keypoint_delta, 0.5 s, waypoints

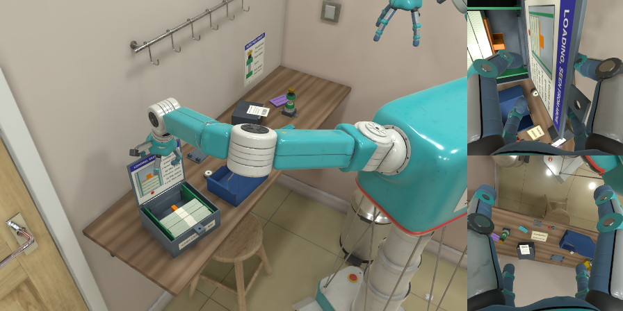R 464 475 1067, 0 100 0, -90 0 -44, 126, tips 0 -73 123, 72 0 123, 0 72 123, -72 0 123. L -222 772 855, -23 94 25, -97 -24 1, 71, tips 0 42 123, 42 0 123, 0 -42 123, -42 0 123. Base. Camera 1011, 0 66 75, 100 0 0

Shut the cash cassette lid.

R500500500499500500499500500 L562530433488483517475495522t500499500i500500500m500500500r500500500 B500500500
